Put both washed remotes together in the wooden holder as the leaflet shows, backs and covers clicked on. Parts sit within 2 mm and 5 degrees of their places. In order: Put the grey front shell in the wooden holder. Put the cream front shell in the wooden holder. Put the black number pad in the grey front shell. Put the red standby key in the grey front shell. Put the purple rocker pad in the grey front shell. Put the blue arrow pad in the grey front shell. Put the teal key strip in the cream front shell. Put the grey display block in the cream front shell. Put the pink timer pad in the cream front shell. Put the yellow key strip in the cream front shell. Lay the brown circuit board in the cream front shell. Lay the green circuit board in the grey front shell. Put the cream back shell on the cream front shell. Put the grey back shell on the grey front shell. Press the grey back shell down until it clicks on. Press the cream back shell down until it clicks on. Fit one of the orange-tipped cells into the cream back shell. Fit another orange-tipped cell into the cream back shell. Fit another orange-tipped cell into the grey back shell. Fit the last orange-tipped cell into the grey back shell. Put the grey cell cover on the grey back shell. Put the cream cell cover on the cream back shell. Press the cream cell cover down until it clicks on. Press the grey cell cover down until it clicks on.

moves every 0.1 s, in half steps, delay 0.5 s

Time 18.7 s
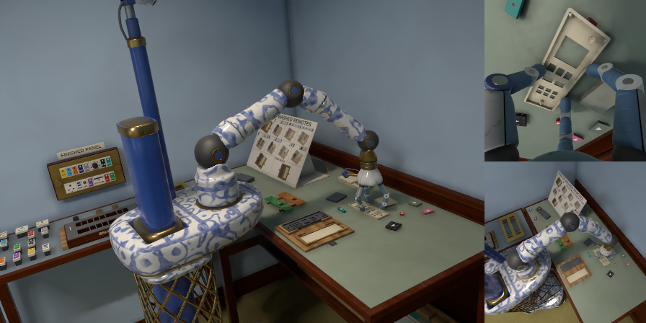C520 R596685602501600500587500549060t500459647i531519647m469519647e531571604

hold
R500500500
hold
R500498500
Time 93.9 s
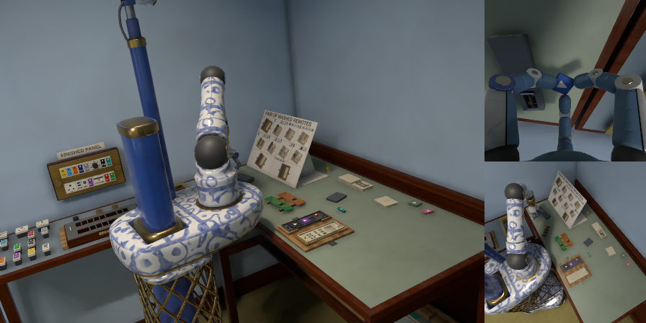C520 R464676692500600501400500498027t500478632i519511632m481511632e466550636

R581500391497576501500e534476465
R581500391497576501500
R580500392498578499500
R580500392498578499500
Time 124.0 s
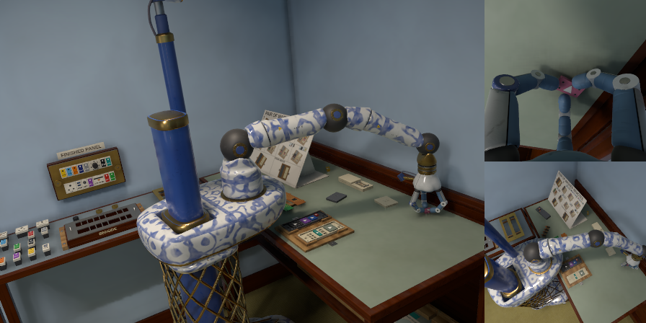C520 R639687583500600500596500530022t500482632i517509632m482509633e564593592

hold
R496486498500502500500
R488474497500508500500
R463464495500520500500
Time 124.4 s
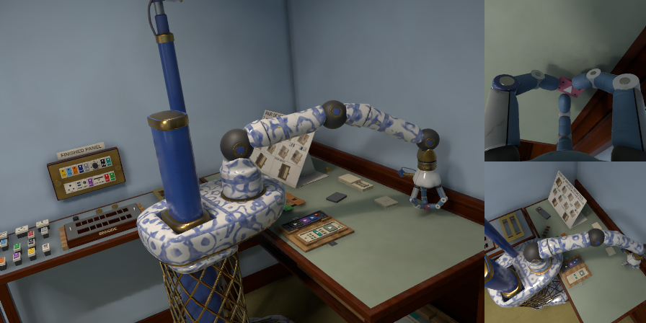C520 R639684583500600500595500530022t500482632i517509632m482509633e563590593

R436464493502532501500
R402474489502546501500i495499498e454398542
R378488486500558500500e447402543
R364496484499564502500e444410535
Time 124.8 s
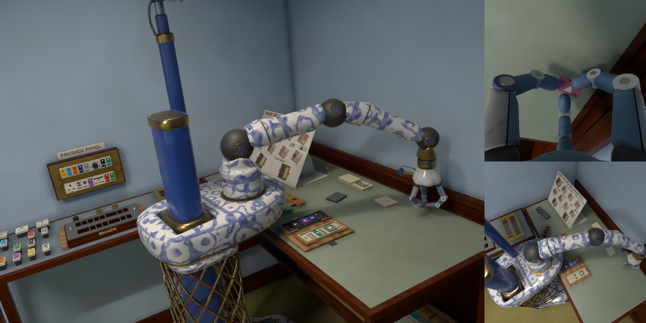C520 R638681582500600499596500527022t500482632i517509632m482509633e563587593

R360500482501564503500e446422525
R363502481501562503500e449434518
R367502481501562503500
R384500486501554503500
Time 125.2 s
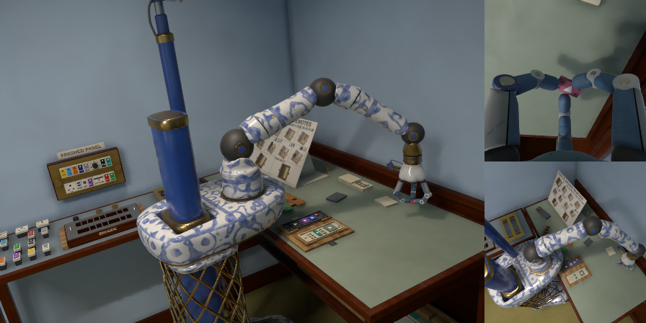C520 R620676580501600500600499496022t500482632i517509633m482509633e554567601

R405500488500544504500
R436500493498530504500
R461500495499520502500
R482500497
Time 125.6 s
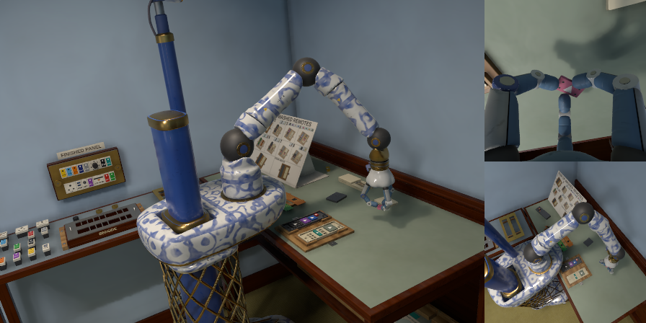C520 R592676577501600501588499453022t500482632i518509633m482509633e543551604

hold
hold
hold
R500500500 B499500500
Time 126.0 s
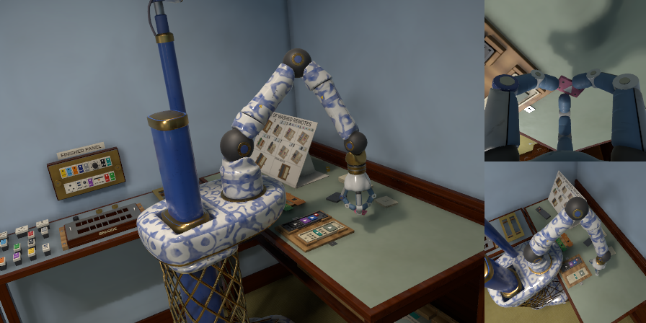C520 R577675575501600500574500433022t500482632i518509633m482509633e538546603

B490501500
B475502501
B460504501
R494498498t500501500 B453504501
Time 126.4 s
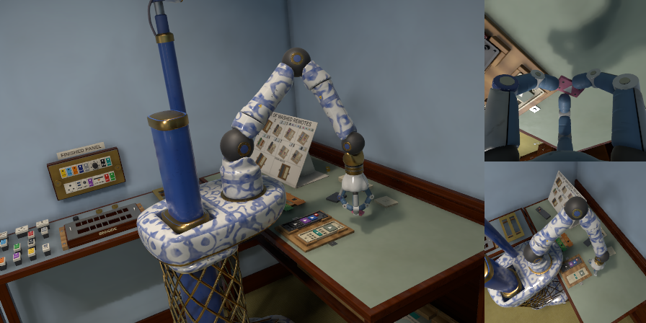C520 R576676575500600500573500432022t500482632i518509633m482509633e538546603

B454504501
B465503501
Ri494499497 B481502501
Rt500501499
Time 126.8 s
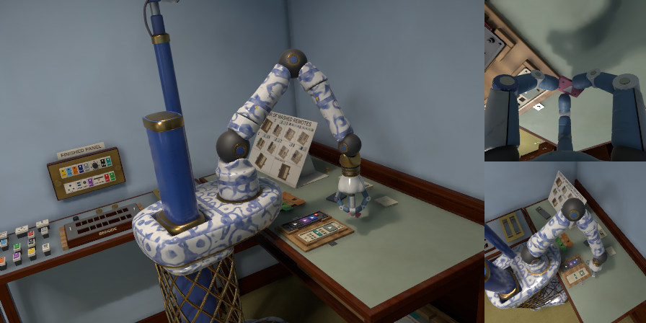C520 R568676571500600500574500432022t500482632i518509633m482509633e530546599

hold
hold
hold
hold
